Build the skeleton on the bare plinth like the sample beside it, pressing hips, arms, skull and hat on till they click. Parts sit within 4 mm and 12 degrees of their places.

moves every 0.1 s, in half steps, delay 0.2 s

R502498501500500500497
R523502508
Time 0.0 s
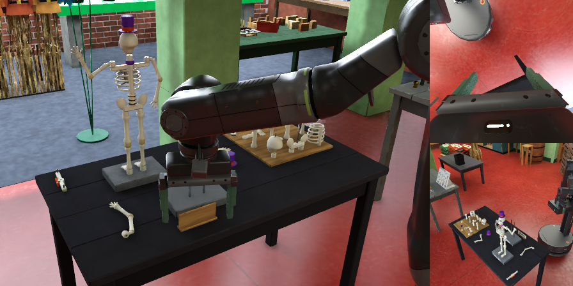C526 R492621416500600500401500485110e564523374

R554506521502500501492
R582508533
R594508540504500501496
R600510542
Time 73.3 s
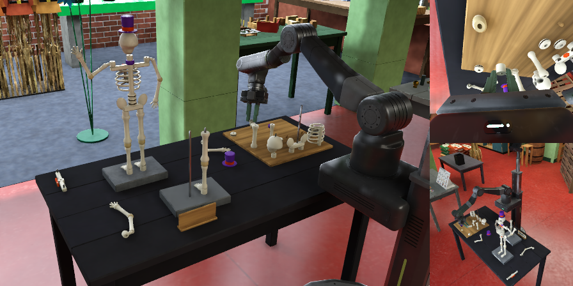C526 R537682679490587452587485454020e571580633

R467472457512532483500
R468472456512532483500
R467474457511532486500
R467472457513534487500
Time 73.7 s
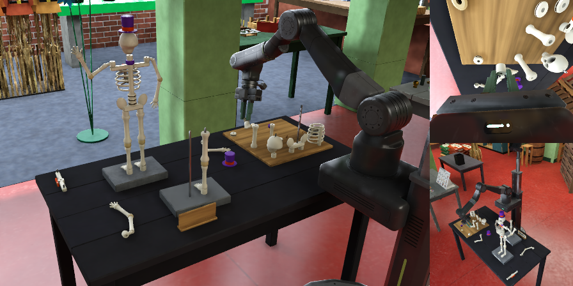C526 R530677669491592462571479433020e567567624

R469472454511534489500
R471474453511534489500
R471476456511534489500
R472476454511534489500
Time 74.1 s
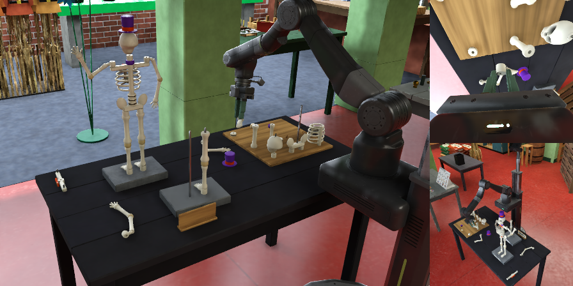C526 R523671660492596473550480416020e564557613

R474474453513536490500
R474476450513536493500
R474478450513536493500
R477478450513534493500
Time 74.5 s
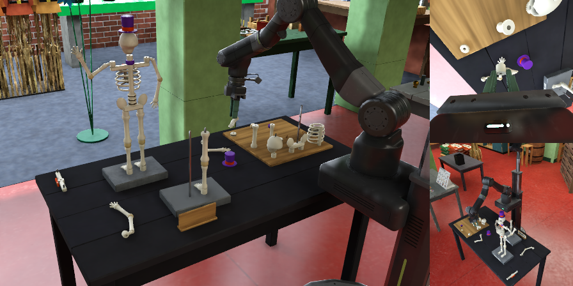C526 R516666651495598483525485404020e562549602

R477478450514534495500
R478478449513536496500
R478478449511536497500
R478478449513536499500
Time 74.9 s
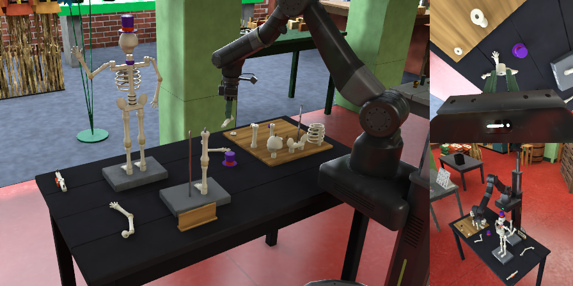C526 R511662640496600494499494400020e560542591

R478478449513536499500
R477478447514536500500
R477478450514536500500
R478478449514536500500
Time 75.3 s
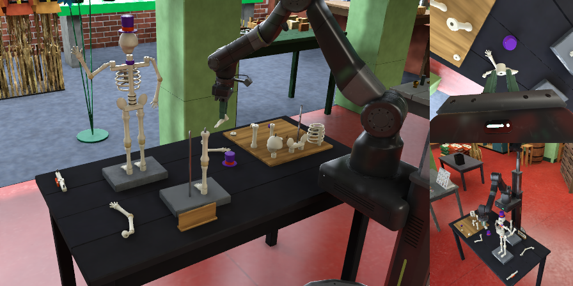C526 R506657629498600505472504404020e559537581

R478478449514536503500
R479478447516536504500
R478476446514536506500
R479476442514536506500
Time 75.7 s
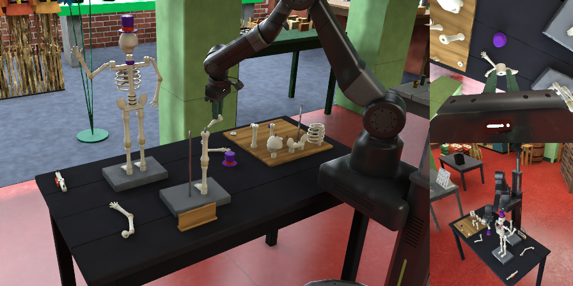C526 R500653618500599516448513415020e559534571

R481474440514534506500
R481474438514534506500
R481472435515534507500
R481470432517536509500
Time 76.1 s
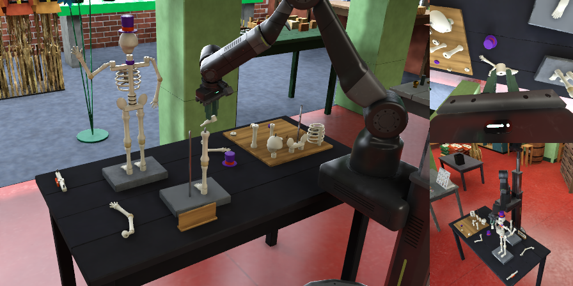C526 R495648606502596526428519434020e558532561

R483468428515534510500
R483468425515534510500
R484468423515534510500
R484468421514534511500
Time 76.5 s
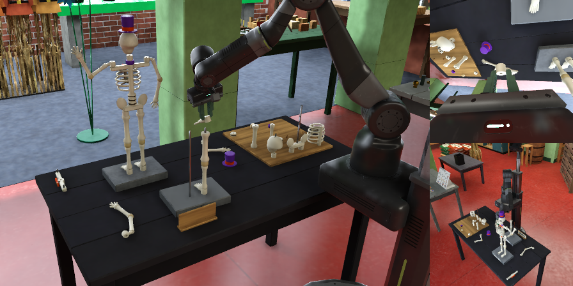C526 R491642591504593537412521457020e558531551

R485466419515532513500
R484466421515532513500
R484466421517532514500
R484466421517532514500
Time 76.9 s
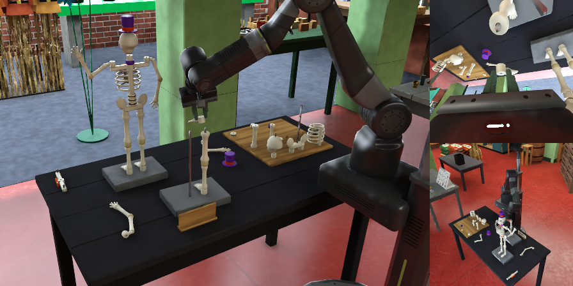C526 R487636576506589545404517479020e558532540

R484468421517530514500
R485472428515526513500
R489488443511520511500
R493504465508514509500
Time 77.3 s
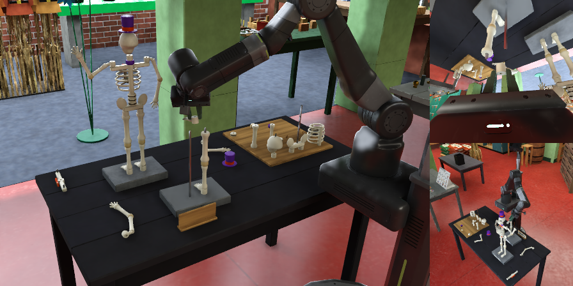C526 R483628557509583555400507506020e557534530

R497508483
R501502496501502501500
hold
hold
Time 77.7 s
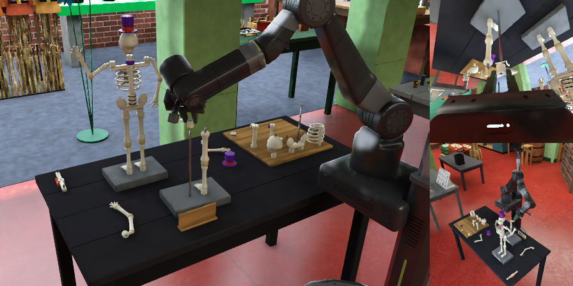C526 R481628548511580559402500517020e554538524

hold
hold
R503500503
R504500504
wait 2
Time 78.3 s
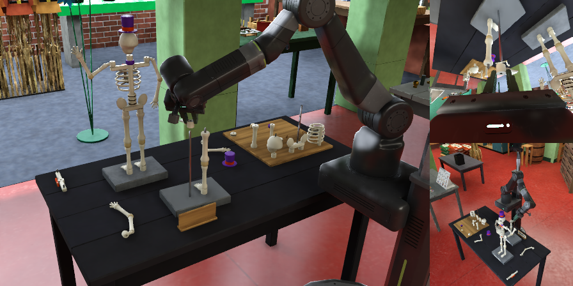C526 R481628548511580559402500518020e555537525

hold
R500506503500502500500
R499514504
R497518503
R500514500
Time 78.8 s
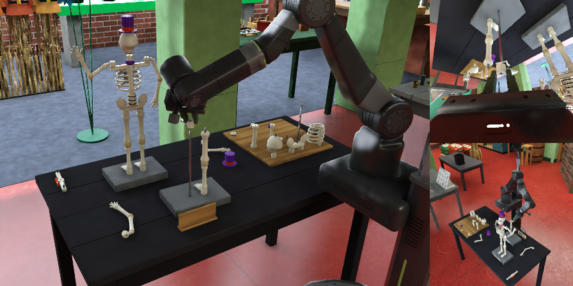C526 R481628548511580559402500518020e554538525

R503514500
R503514500
R501508501
hold
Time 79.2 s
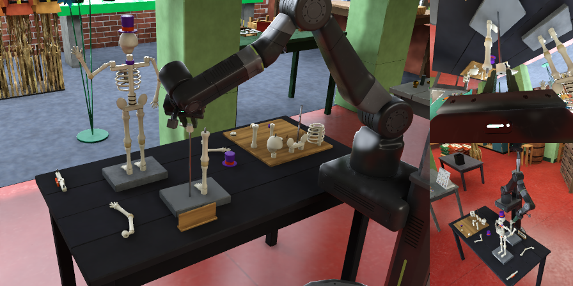C526 R480632549511580559402500519020e553539524

hold
R501528501
R501560501
R501578501
